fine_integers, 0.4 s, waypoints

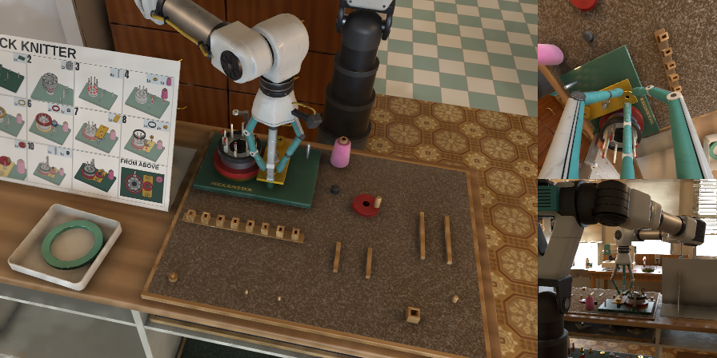R 495 -124 875, 0 0 -100, 62 -78 0, 20, tips 0 -15 199, 15 7 199, -15 9 198. Base. Camera 1184 8 1583, -68 -13 -72, -23 97 4
49502,-12447,87464,-29625,-10364,18,1988,0,-1547,19937,1459,740,19872,-1485,868,19834,0,0,0

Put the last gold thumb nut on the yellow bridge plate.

49529,-12448,87343,-30906,5538,59,524,0,-383,19598,-83,-18,19349,-340,-147,19336,2,4,0
